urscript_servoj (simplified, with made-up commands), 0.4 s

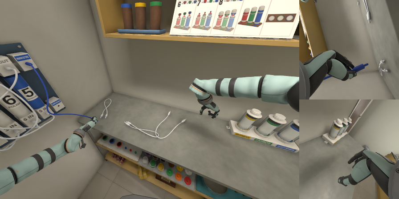R joints 103 45 -109 80 -124 115 -59, 528 -253 1094, 13 1 -99, -29 -96 -5, 32, tips 13 9 105, 13 70 105, 6 37 62. L joints 5 64 -33 86 -95 -36 119, 505 476 969, 85 43 -29, -52 74 -43, 7, tips 13 -27 105, 18 -47 106, 4 -46 106. Torso joints 363. Base. Head 8 36. Camera 94 14 1508, 79 11 -61, 14 -99 0
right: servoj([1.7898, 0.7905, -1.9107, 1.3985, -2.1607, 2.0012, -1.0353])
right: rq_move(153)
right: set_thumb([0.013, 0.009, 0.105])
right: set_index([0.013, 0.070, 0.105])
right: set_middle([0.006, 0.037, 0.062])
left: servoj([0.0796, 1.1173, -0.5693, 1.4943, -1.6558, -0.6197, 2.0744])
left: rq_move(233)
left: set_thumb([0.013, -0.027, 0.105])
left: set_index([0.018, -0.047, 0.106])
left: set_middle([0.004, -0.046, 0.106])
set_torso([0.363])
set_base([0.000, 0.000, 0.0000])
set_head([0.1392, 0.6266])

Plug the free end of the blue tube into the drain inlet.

right: rq_move(151)
right: set_thumb([0.013, 0.008, 0.105])
right: set_index([0.013, 0.071, 0.105])
left: rq_move(247)
left: set_thumb([0.013, -0.029, 0.104])
left: set_index([0.018, -0.045, 0.104])
left: set_middle([0.004, -0.040, 0.105])
set_base([0.000, 0.000, -0.0001])
